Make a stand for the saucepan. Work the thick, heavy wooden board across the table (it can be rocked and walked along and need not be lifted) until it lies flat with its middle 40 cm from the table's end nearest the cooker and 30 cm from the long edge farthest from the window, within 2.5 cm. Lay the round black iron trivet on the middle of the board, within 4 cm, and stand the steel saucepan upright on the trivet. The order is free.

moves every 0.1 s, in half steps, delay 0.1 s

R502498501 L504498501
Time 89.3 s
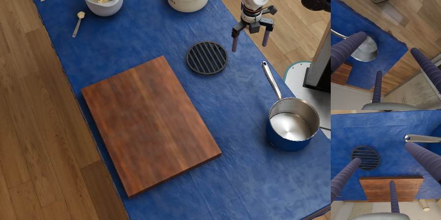C561 R559805491500600500595500468116e649716521 L636791420501600499595499467116e731740443

R502492501 L504492501
R504480501e499482497 L501480503e496484499
R503462503e499464497 L501464503e496466499
R503450503e499456497 L503450503e496458499
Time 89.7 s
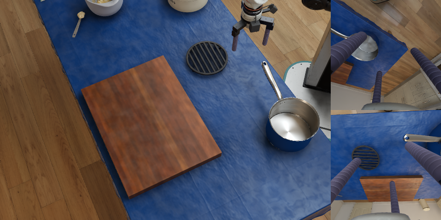C561 R559802491500600500595500468116e649714521 L636788420501600499595499467116e731738444

R504448501e498458499 L504448501e496458501
R502450501e499460497 L502450501e496458501
R502456501e497460497 L502456501e496460499
R502460501e497460497 L503462503e499462497
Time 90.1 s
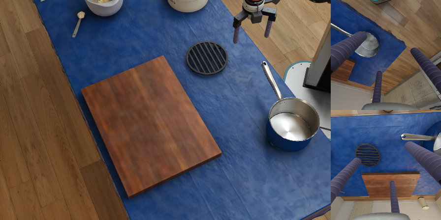C561 R559792491500600500595500468116e650705521 L636777420501600499594499467116e731728444

R502470501e496462494 L503470503e500466494
R503484503e495474492 L504484501e500480494
hold
R502498501
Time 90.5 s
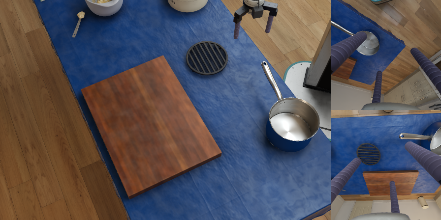C561 R559787492500600500595500468116e649697521 L636772420501600499595499467116e731721443

hold
hold
R502502505498506499500 L515496499
R499510508497512501500 L532498493
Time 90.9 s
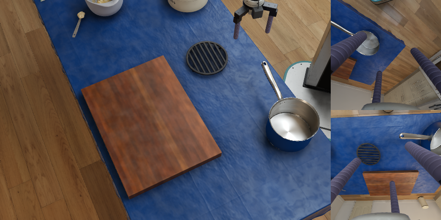C561 R559787491500600500594500467116e649697521 L636772420501600499594499467116e731721443

R495520513497520501500 L557498482
R494528517496530499497 L576498477
R493536521494534498500 L591496473
R490536522494536500496 L596498471
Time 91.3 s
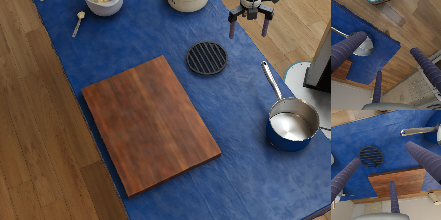C561 R557793494501600497587498450116e648697519 L650772416500600499594500467116e742721442

R490536522496536501500e485506477 L598498471
R490538522496536501500e484508475 L598498471
R488538521494536500500e480506478 L596498469
R488536521494536500497 L594498470
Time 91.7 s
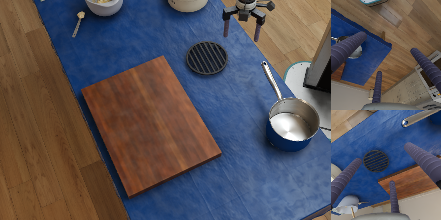C561 R554801499500600493570495428112e644698516 L671772409500600499594500467116e761722442

R488536521496536501500 L591498473
R488538521496536501500 L583498477
R488538521494536500500 L560496481498500499500
R487538523494538500500 L538498490
